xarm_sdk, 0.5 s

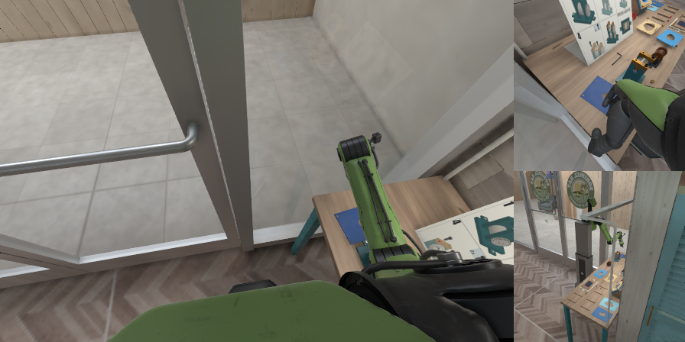R 434 -403 138, 46 -20 -87, -85 -39 -36, 31, tips 16 16 107, 16 79 107, 6 44 74, -10 40 66. Base. Head -8 58. Camera 118 -10 797, 53 -7 -85, -14 -99 0
arm.set_servo_cartesian([433.9, -402.7, 138.5, -157.5, -20.3, -73.3])
arm.set_gripper_position(270)
arm.move_thumb(15.6, 15.5, 107.0)
arm.move_index(15.8, 78.6, 107.4)
arm.move_middle(6.3, 43.5, 74.3)
arm.move_ring(-10.0, 40.4, 66.5)
base.move(0.0, 0.0, 0.0)
head.move(-8.1, 57.9)

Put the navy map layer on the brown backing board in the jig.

arm.set_servo_cartesian([394.4, -428.0, 68.1, -173.9, -12.1, -76.7])
arm.set_gripper_position(271)
arm.move_thumb(15.8, 15.9, 106.5)
arm.move_index(15.8, 78.7, 107.4)
arm.move_middle(6.3, 43.5, 74.4)
arm.move_ring(-10.0, 40.4, 66.6)
base.move(0.1, 0.0, 0.0)
